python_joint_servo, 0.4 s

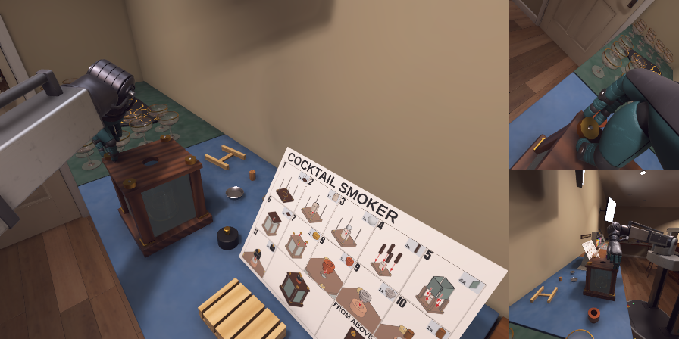R joints -25 96 186 32 -78 -61, 641 398 1078, -1 0 -100, 9 100 0, 26, tips 15 24 121, 24 65 123, 6 65 122, -9 31 78, -18 32 70. Torso joints 706. Base. Camera 366 -294 1457, 65 52 -56, 61 -79 -2
arm.servo_j([-0.444, 1.681, 0.186, 0.558, -1.355, -1.060])
arm.gripper.move(0.026)
arm.move_thumb(0.015, 0.024, 0.121)
arm.move_index(0.024, 0.065, 0.123)
arm.move_middle(0.006, 0.065, 0.122)
arm.move_ring(-0.009, 0.031, 0.078)
arm.move_little(-0.018, 0.032, 0.070)
torso.move(0.706)
base.move(0.000, 0.000, 0.000)

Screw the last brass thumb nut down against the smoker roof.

arm.servo_j([-0.554, 1.694, 0.128, 0.063, -1.057, -0.108])
arm.gripper.move(0.008)
arm.move_thumb(0.016, 0.030, 0.120)
arm.move_index(0.023, 0.064, 0.122)
arm.move_middle(0.006, 0.064, 0.122)
arm.move_ring(-0.008, 0.031, 0.076)
arm.move_little(-0.018, 0.033, 0.071)
